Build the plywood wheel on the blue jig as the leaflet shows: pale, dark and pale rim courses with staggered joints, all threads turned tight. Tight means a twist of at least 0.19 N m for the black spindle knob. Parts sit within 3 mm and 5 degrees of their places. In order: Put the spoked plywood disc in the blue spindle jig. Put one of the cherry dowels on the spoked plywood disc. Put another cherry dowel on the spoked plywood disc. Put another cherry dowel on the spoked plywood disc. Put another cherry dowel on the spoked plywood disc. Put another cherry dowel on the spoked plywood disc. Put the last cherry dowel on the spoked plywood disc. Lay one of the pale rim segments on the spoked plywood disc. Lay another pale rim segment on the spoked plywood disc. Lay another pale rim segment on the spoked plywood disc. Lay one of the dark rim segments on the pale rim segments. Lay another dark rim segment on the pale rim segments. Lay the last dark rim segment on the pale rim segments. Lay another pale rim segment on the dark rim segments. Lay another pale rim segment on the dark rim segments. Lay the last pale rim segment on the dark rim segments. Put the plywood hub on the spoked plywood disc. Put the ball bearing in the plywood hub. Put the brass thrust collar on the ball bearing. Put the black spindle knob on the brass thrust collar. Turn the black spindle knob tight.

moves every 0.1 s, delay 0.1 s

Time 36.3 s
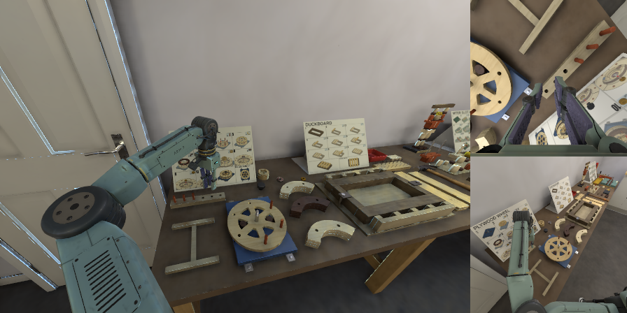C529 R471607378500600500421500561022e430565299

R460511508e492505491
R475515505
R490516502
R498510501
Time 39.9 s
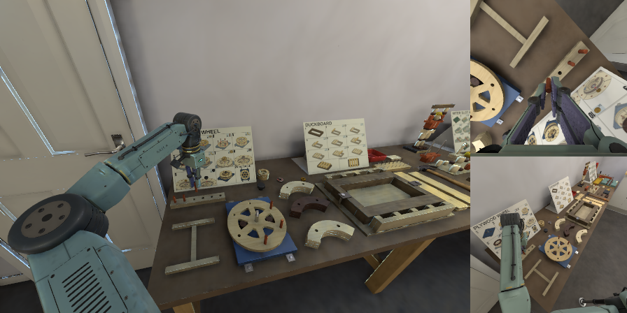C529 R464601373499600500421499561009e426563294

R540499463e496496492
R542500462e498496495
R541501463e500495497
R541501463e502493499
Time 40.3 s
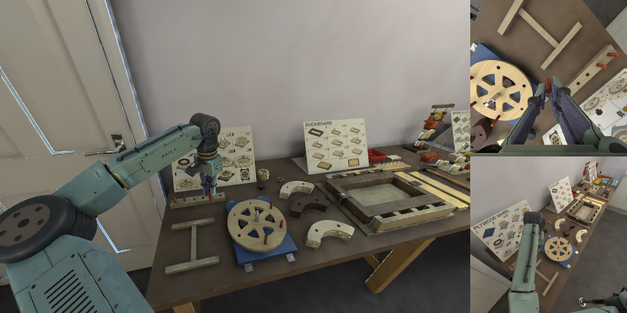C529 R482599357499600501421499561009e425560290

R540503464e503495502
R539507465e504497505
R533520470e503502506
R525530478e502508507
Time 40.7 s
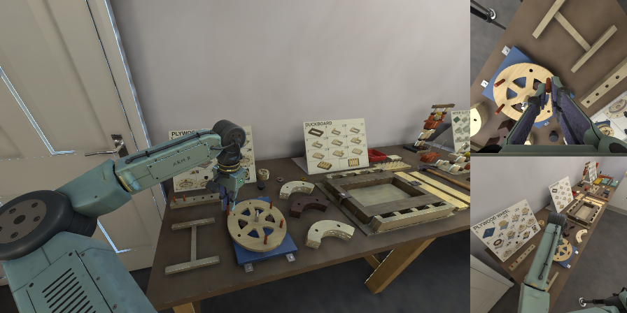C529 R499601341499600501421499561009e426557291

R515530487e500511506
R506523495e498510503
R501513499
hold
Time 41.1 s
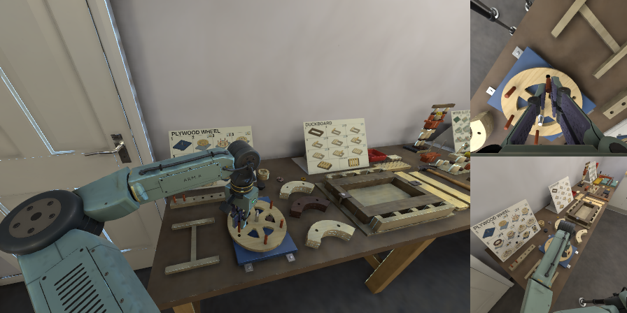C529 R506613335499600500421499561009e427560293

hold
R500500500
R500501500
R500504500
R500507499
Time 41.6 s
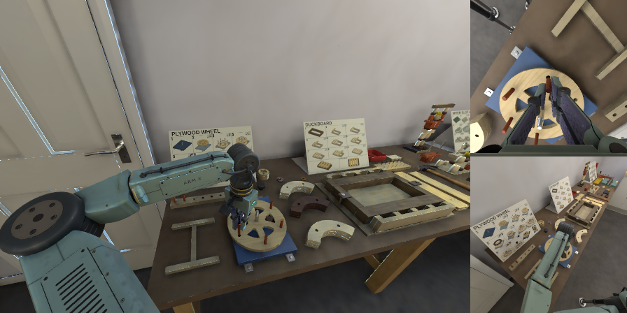C529 R506614335500600500421500561009e426561293

R500508499
R500509500
R500509500
R500509500
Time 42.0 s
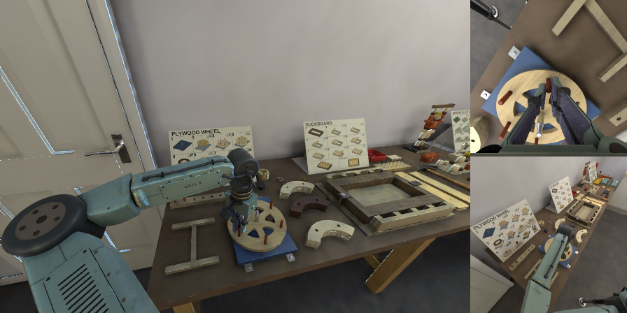C529 R506618335500600500421500561009e426563293

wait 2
R500501500
hold
R500501500500500500513
hold
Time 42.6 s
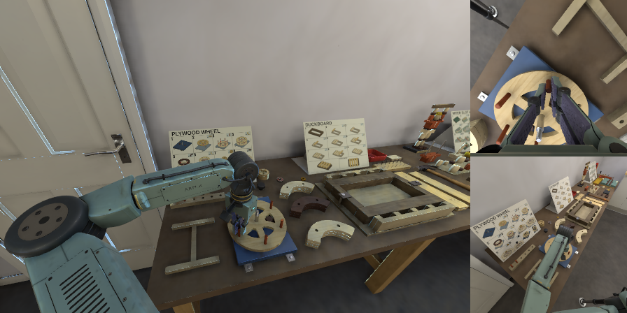C529 R506619334500600500421500561009e426564293

hold
hold
hold
hold
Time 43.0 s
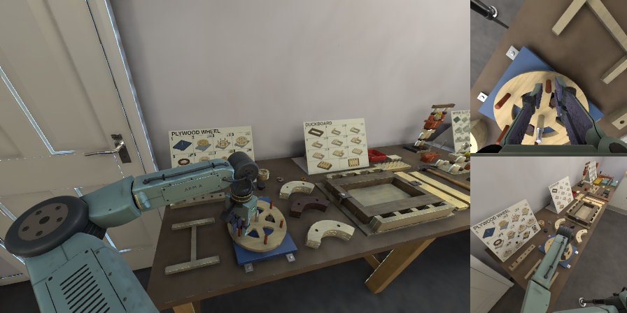C529 R506620334500600500421500561022e426564293

R500487501
R498475502
R487471509e498488492
R475474518e494492488
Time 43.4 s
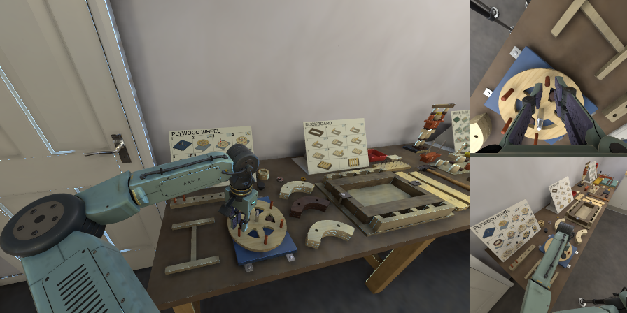C529 R505613335500600500421500561022e426562293

R465483525e493500489
R461493529e492505490
R460499530e493507492
R459501530e494507494
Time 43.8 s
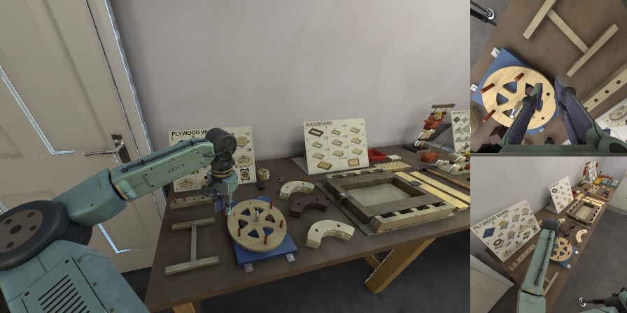C529 R490606346500600500421500561022e423561288

R459501530e496505496
R458500530e498505499
R459500530e499505501
R459501531e501503503
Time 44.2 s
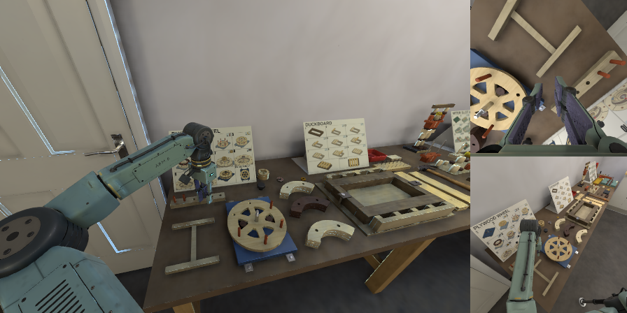C529 R472606359500600499421501561022e422564287

R459501531e503502506
R460502530e504504508
R462506528e505504510
R466511525e504507508
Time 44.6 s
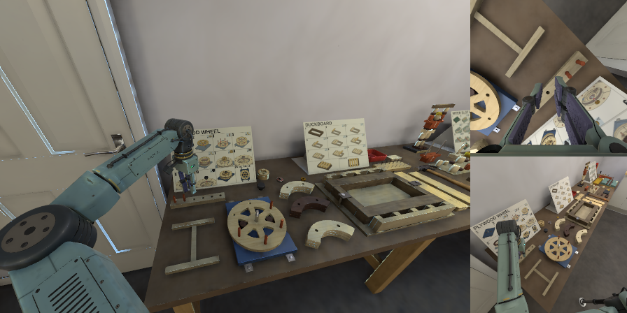C529 R454607372500600499421501561022e423566290

R479515516e502507505
R491517507
R498511502
hold
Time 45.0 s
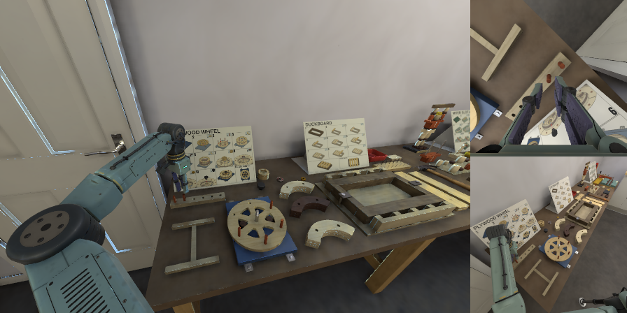C529 R446613378500600499421501561022e424569293

R501500500
hold
R500502500
R500511500
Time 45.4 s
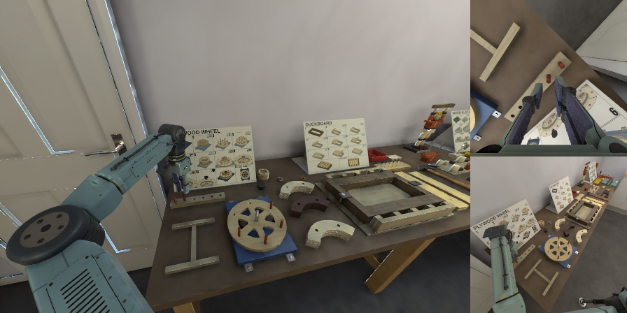C529 R447613378500600500421500561022e424569292

R500521500
R500523500
R500518500
R500508500
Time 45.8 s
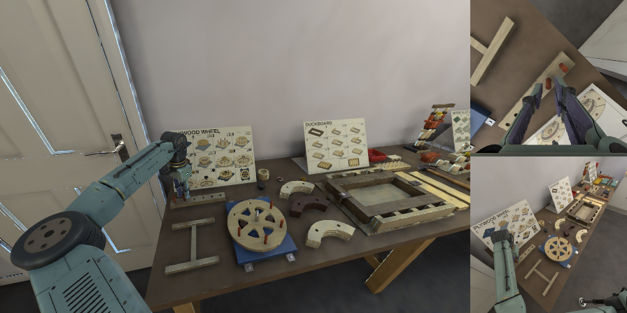C529 R447621378500600500421500561022e423573292

R500502500
R500500500
R500500500500500500485
hold
hold
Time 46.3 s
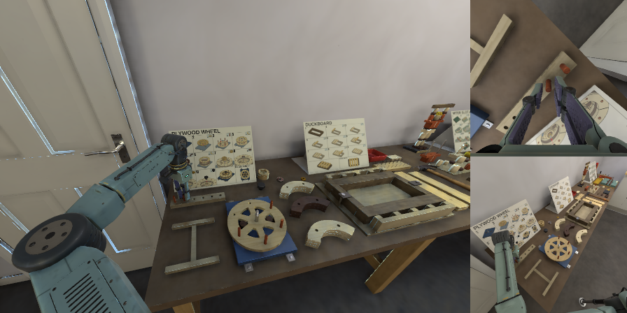C529 R447623378500600500421500561019e423574292

hold
hold
hold
R500500500500500500497
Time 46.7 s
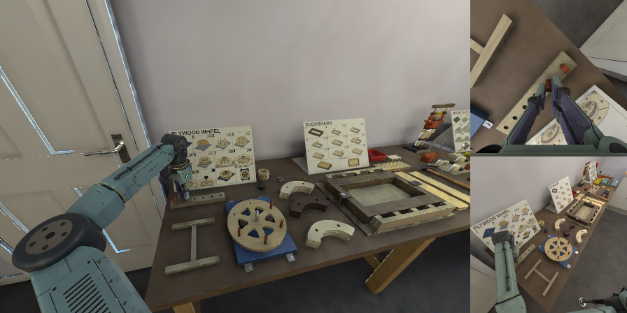C529 R447622378500600500421500561009e423574292

hold
hold
hold
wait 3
R500489500e501491499
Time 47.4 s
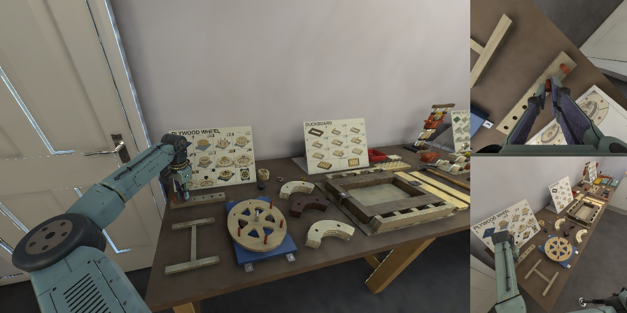C529 R447622378500600500421500561009e423574292

R501476500e503486501
R504464500e505481501
R510459499e507479503
R523461498e510478506
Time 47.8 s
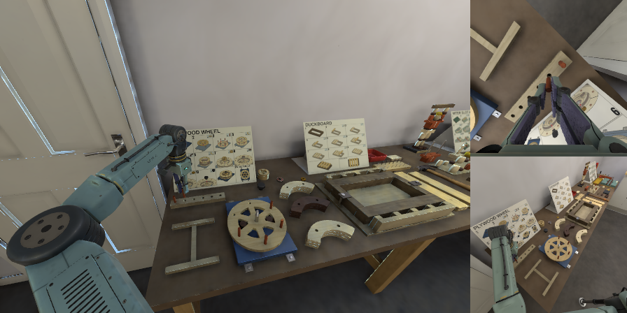C529 R448611378500600500421500561009e424569292

R535469497
R544482497
R550491496
R551498495e512495513
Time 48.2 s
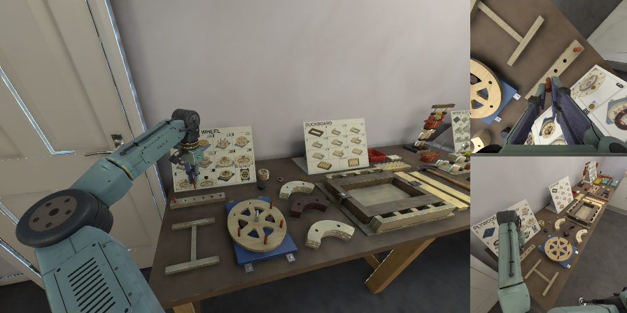C529 R464600377499600500421500561009e428562296

R551499496e514494514
R552500496e516495515
R552500496e517497516
R551500495e518497517
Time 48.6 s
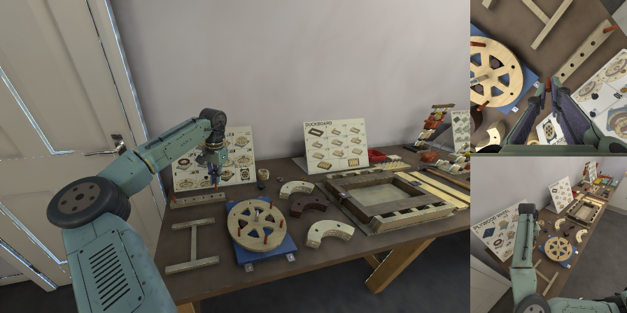C529 R486599375499600500421499561009e434560302

R552501495e521498519
R551504496e523498519
R549509496e523500518
R540520497e517506515
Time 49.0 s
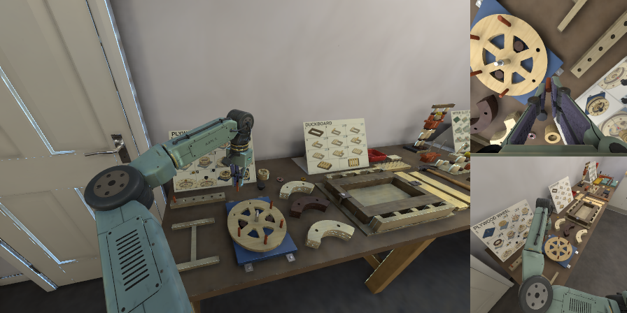C529 R508601373499600500421499561009e444559310

R528529498e509513511
R514529499e502514506
R505521499e498510502
R501511499
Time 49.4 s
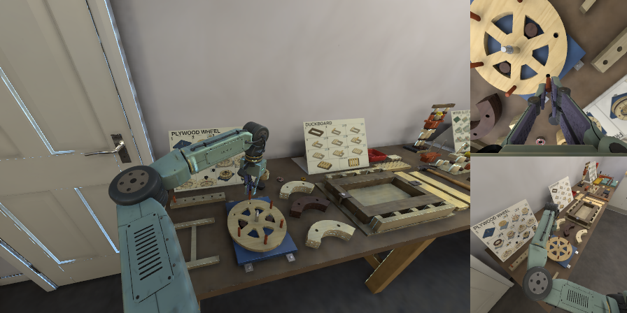C529 R518612372499600500421500561009e449562316

hold
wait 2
R500500500
R500501500
R500504500
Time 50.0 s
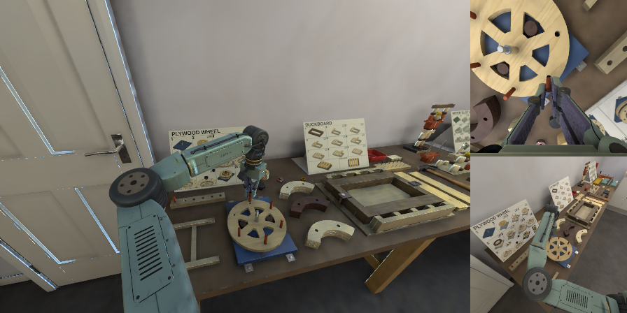C529 R518614372500600500421500561009e448564316

R499507501
R499509501
R500509500
R500510499
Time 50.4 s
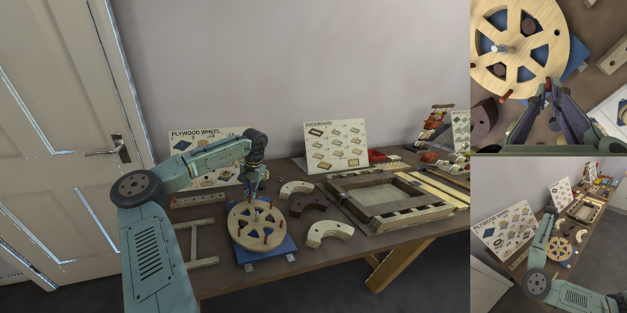C529 R518617372500600500421500561009e448565316

R500511500
R500507500
hold
hold
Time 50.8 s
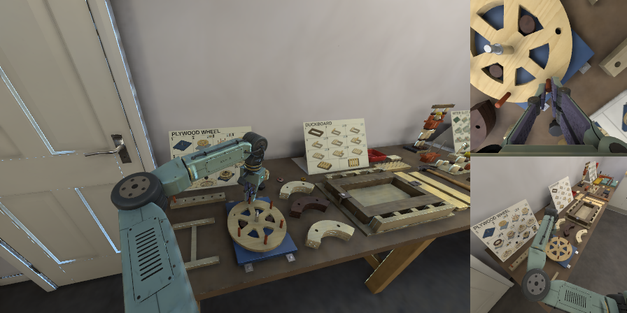C529 R518619372500600500421500561009e448567316

R500502500500500500513
hold
hold
hold
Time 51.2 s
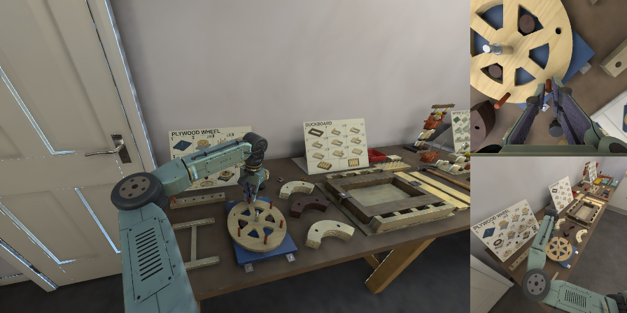C529 R518620372500600500421500561015e448567316

R500499500
hold
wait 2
R500486500
R496472500e501484496
